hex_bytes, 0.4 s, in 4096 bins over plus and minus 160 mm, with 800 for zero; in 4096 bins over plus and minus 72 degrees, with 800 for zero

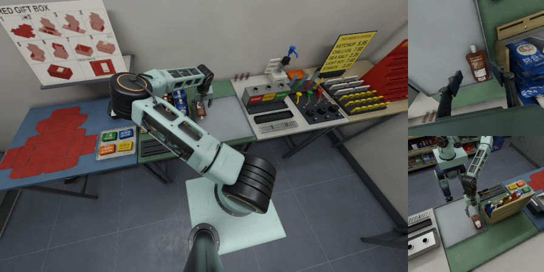R -13 654 600, -4 97 25, -99 0 -16, 80. Base. Camera 757, 0 87 50, 100 0 0

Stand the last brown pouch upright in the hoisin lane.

77A807A367FE6437F2847800800800
